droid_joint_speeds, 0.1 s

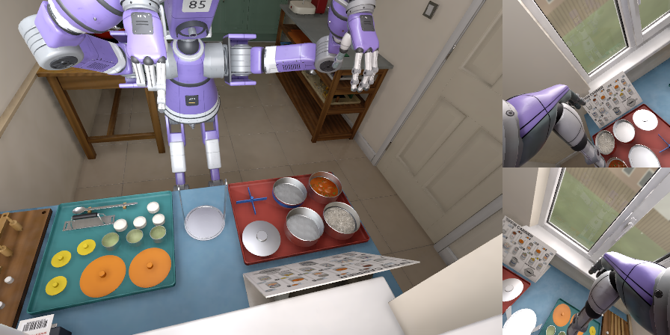R joints 148 26 -67 86 -97 110 -123, 498 -78 582, 0 0 -100, 100 0 0, 72, tips 15 -12 123, 15 105 124, 6 43 75, -10 40 66. L joints 142 64 -54 88 84 -115 21, 439 382 573, 0 0 -100, -100 0 0, 96, tips 15 12 123, 21 -106 124, 4 -106 125, -13 -107 122. Torso joints 416. Base. Camera 995 -38 879, -64 23 -73, 23 97 10

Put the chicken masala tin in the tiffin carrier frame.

[0.00, 0.00, 0.00, 0.00, 0.00, 0.00, 0.00, 0.25, 0.000, 0.000, 0.000, 0.000, 0.000, 0.000, 0.000, 0.000, 0.000, 0.000, 0.000, 0.000, 0.00, 0.00, 0.00, 0.00, 0.00, 0.00, 0.00, 0.00, 0.000, 0.000, 0.000, 0.000, 0.000, 0.000, 0.000, 0.000, 0.000, 0.000, 0.000, 0.000, 0.000, 0.012, 0.064, -0.03]
